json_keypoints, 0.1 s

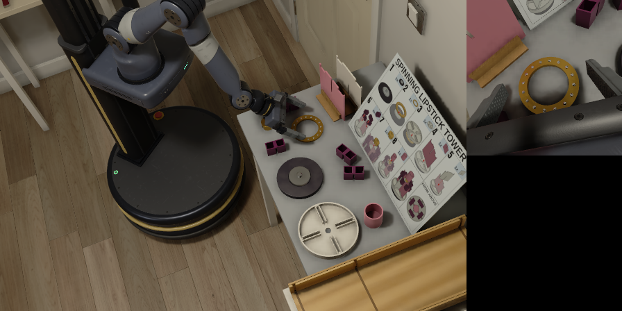R 628 63 55, 68 36 -64, 46 -89 0, 110. Base. Camera 1237 -880 1636, -39 39 -83, 85 51 -15
{"arm": {"points": [546.3, 20.0, 131.1, 598.3, 120.5, 54.8, 658.1, 5.0, 54.3]}, "base": [0.0, 0.0, 0.000]}

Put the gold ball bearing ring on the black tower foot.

{"arm": {"points": [546.2, 20.2, 129.4, 598.2, 120.7, 53.0, 657.9, 5.3, 52.4]}}
